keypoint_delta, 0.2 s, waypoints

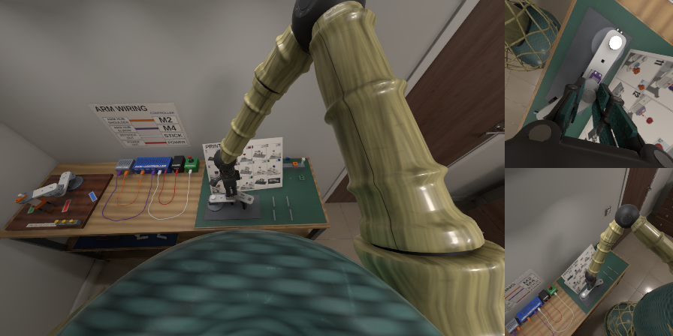R -104 721 416, 0 100 -1, -27 1 96, 24. Head 4 52. Camera 883, 0 79 61, 100 0 0

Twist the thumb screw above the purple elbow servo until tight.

R500499500519499501480499499 E501500
